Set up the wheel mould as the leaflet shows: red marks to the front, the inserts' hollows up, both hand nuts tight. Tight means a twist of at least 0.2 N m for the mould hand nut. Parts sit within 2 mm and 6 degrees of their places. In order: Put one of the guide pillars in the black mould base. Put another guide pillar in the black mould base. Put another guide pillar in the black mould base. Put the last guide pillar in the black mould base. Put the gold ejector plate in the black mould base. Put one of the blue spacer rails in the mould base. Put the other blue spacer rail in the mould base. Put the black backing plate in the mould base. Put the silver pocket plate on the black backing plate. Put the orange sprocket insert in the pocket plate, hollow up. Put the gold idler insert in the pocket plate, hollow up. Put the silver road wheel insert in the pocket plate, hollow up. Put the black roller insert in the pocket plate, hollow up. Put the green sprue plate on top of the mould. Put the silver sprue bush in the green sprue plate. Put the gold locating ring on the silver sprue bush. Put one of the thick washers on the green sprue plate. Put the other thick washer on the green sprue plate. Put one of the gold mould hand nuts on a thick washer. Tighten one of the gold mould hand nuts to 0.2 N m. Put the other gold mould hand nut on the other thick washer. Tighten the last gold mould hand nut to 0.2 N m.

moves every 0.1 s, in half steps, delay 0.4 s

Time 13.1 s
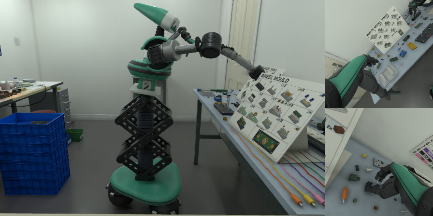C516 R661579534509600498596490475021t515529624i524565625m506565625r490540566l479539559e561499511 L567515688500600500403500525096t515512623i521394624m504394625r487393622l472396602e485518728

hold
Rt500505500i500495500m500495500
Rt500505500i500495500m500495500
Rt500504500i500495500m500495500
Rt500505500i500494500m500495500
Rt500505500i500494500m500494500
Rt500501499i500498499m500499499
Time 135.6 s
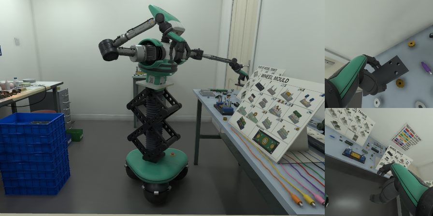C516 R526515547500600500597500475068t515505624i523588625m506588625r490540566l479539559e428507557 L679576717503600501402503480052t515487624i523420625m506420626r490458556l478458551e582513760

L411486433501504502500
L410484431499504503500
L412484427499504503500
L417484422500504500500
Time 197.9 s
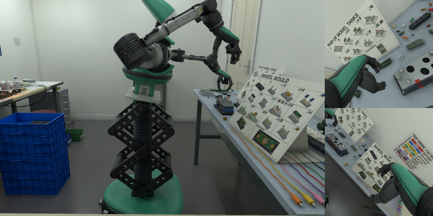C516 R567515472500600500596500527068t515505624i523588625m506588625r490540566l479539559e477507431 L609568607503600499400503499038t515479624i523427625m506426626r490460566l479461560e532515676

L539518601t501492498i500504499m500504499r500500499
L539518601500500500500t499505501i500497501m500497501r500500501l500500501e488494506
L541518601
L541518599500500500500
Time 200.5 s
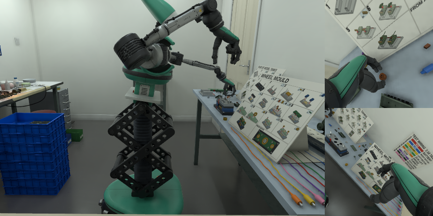C516 R567515472500600500596500527068t515505624i523588625m506588625r490540566l479539559e478507431 L637591666500600500400500499033t515477624i524429626m506429625r490460566l479461559e532521675

hold
L500498500
L500492500t501500500
L500492502500500500500
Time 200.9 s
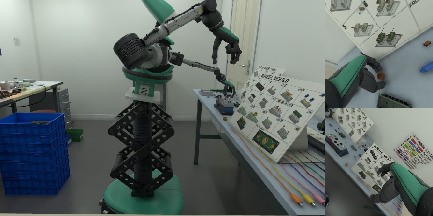C516 R567515472500600500596500527068t515505624i523588625m506588625r490540566l479539559e478507431 L637593666500600499400500498033t514477624i524429626m506429625r490460566l479461559e532521675

hold
hold
L500498500
Lt500497500i500504500m500503500
Lt500495500i500506500m500505500
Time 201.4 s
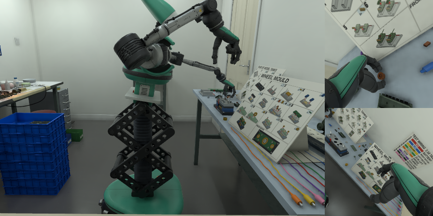C516 R567515472500600500596500527068t515505624i523588625m506588625r490540566l479539559e478507431 L637592666500600500400500499033t515477624i524429626m506429625r490460566l479461559e532521675

Li500506500
Lt500496500i500506500m500505500
Lt500496500i500506500m500505500
Lt500496500i500506500m500505500
Lt500501500i500502500m500505500
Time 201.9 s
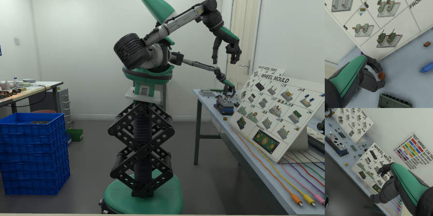C516 R567515472500600500596500527068t515505624i523588625m506588625r490540566l479539559e478507431 L637592666500600499400500499025t515473624i524434626m506433625r490460566l479461559e532521675

Lt500498499i500503499m500501499
Lt500492498i499504498m500502498r500500498l500500499
Lt501490498r500500497l501500497
Lt501492498
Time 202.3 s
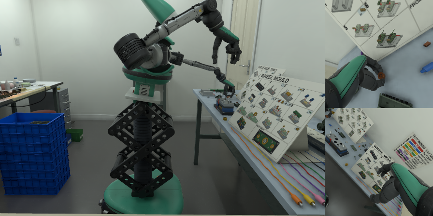C516 R567515472500600500596500527068t515505624i523588625m506588625r490540566l479539559e478507431 L637592666500600499400500499019t515472625i524439626m506438626r490460566l479461559e532521675

Lr500500497
Lr500500497l500500498
Li499505499l500500498
Lr500500497l500500498
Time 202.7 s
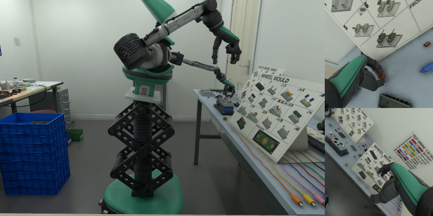C516 R567515472500600500596500527068t515505624i523588625m506588625r490540566l479539559e478507431 L637592666500600499400500499018t515471624i524439626m506438625r490460564l479461557e532521675

L500496500l500499498
L500480500r500499498
L498462496l500499499
L493450480t501493498m500503499r499499499l500499499
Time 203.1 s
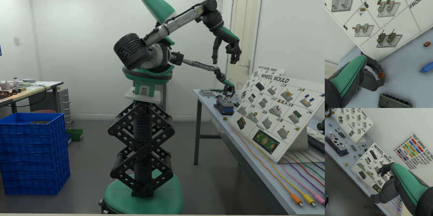C516 R567515472500600500596500527068t515505624i523588625m506588625r490540566l479539559e478507431 L637592666500600499400500499018t515471624i524439626m506438625r490460561l479461555e532521675

L485446462r499499498l500499499
L478442441t501492498l500499499
L472444423i499506498r500499498l500499499
L470446417r500499499
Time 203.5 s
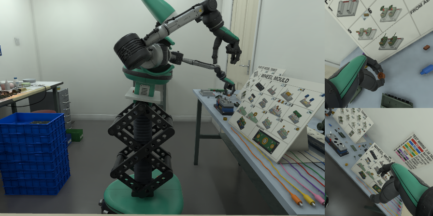C516 R567515472500600500596500527068t515505624i523588625m506588625r490540566l479539559e478507431 L636585664500600499400500499018t515471624i524439626m506438625r490459559l479460553e530519676

L468448415r500499499l500500499
L468450415t501491498e502482500
L468454413
L469460409
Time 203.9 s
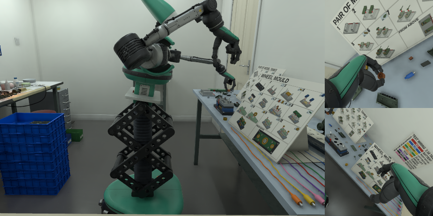C516 R567515472500600500596500527068t515505624i523588625m506588625r490540566l479539559e478507431 L630573649501600500400501498018t515471624i524439626m506438625r490458557l478458552e527516679

L467466407
L467472405
L465480403
L465490403e537494479
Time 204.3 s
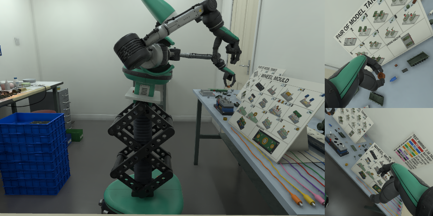C516 R567515472500600500596500527068t515505624i523588625m506588625r490540566l479539559e478507431 L623564631501600500400501498017t515471624i524439626m506438625r490457556l478458551e528513678

L465500403e543494473
L465506403e547498469
L465512403e551504463
L465518403500502500500e551508459
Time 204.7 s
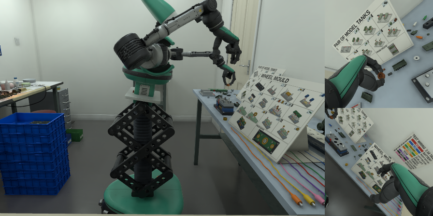C516 R567515472500600500596500527068t515505624i523588625m506588625r490540566l479539559e478507431 L615559610501600500400501498017t515471624i524439626m506438625r490457556l478458551e534512675

L467524407e551510453
L476538431
L485552458
L493550482
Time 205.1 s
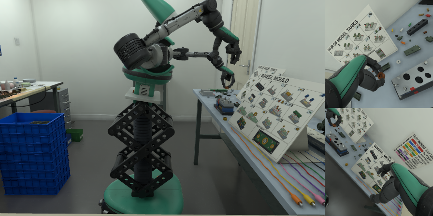C516 R567515472500600500596500527068t515505624i523588625m506588625r490540566l479539559e478507431 L607562589500600500400500499017t515471624i524439626m506438625r490457556l478458551e545513667

L498538496
L500522500
hold
hold
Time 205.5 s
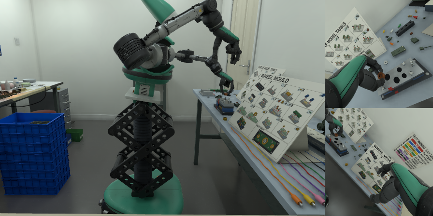C516 R567515472500600500596500527068t515505624i523588625m506588625r490540566l479539559e477507431 L603571579500600500400500499017t515471624i524439626m506438625r490457556l478458551e551517660

hold
hold
hold
hold
L502502500498500500500
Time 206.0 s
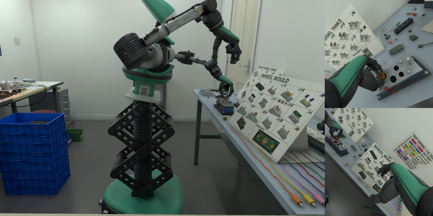C516 R567515472500600500596500527068t515505624i523588625m506588625r490540566l479539559e477507431 L603574579500600499400500499017t515471624i524439626m506438625r490457556l478458551e551518660

L504506500496500500500
L502508500
L500506500
L500506500
L500506500
L498506500
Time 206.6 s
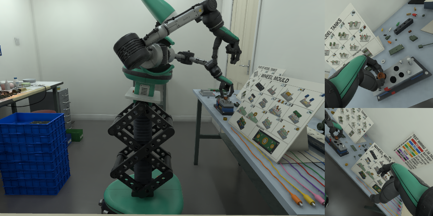C516 R567515472500600500596500527068t515505624i523588625m506588625r490540566l479539559e477507431 L604575579500600498400500499017t515471624i524439626m506438625r490457556l478458551e550519660

L498506500
hold
hold
hold
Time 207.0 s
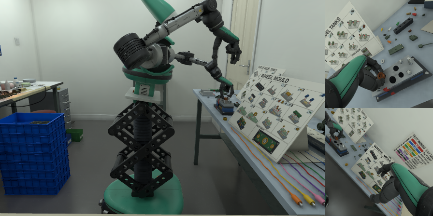C516 R567515472500600500596500527068t515505624i523588625m506588625r490540566l479539559e477507431 L604576579500600498400500499017t515471624i524439626m506438625r490457556l478459551e550520660

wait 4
Lt501496499i500503499m500501500
Lt499500500i500501500m500501500
Lt500501500i500499500m500499500
Lt500502500i500498500m500498500
Lt500502500i500497500m500497500
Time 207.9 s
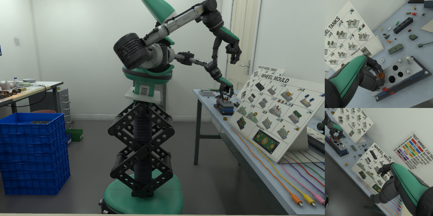C516 R567515472500600500596500527068t515505624i523588625m506588625r490540566l479539559e477507431 L604577579500600498400500499017t515471624i524439626m506438625r490457556l478459551e550520660

Lt500502500
Lt500502500
Lt500503500
hold
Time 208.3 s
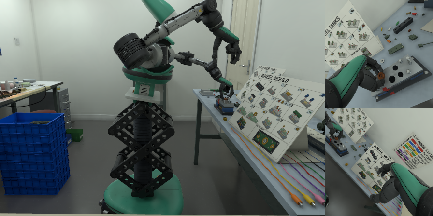C516 R567515472500600500596500527068t515505624i523588625m506588625r490540566l479539559e477507431 L604577579500600498400500499021t515472624i524437626m506436625r490457556l478458551e550520660

hold
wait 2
L500480500t501504501i500498500m500497500
L500460498e502478502
L498442496t500501500i500495500m500497500r500501502l501502502
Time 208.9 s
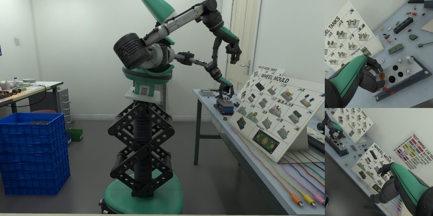C516 R567515472500600500596500527068t515505624i523588625m506588625r490540566l479539559e477507431 L604577579500600498400500499025t515475624i524435626m506435625r490457556l478459551e550520660

L494438486500498500500t499498500r500502506l501503503
L487444454500492500500i500498500l501502505
L478456419502488500500
L473472399502486500500r500500502e563484406
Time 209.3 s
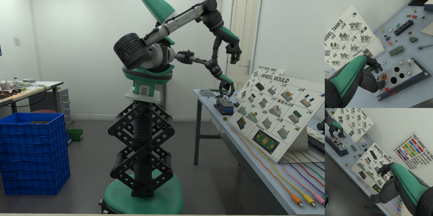C516 R567515472500600500596500527068t515505624i523588625m506588625r490540566l479539559e477507431 L604570578501600498400500499030t516478625i524433626m506432625r490458557l478459551e551516660

L469490393502486500500r500500502l500500502e557488396
L469514397502486500500r500500502e547504391
L471534401500486500500r500500502l500500502e535518391
L473554409500486500500r500500502e523530397
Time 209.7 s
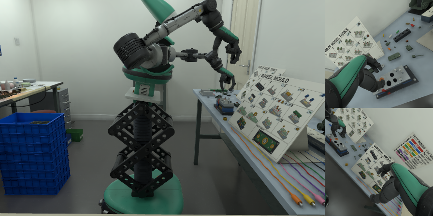C516 R567515472500600500596500527068t515505624i523588625m506588625r490540566l479539559e478507431 L599560564501600498400501492030t515475624i524431626m506431625r490459562l479461556e560513647

L476564417502488500500l501500502e513534402
L480564425500490500500e504534412
L482560435500490500500e500532426
L485546452
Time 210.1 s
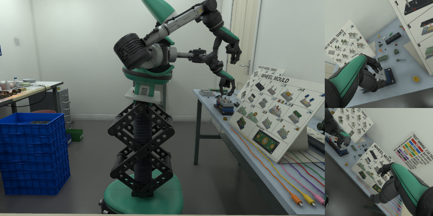C516 R567515472500600500596500527068t515505624i523588625m506588625r490540566l479539559e478507431 L593567543501600499402500481030t515475624i524431626m506431625r490459565l478461558e568516624

L489530468500496500500
L494514484
hold
hold
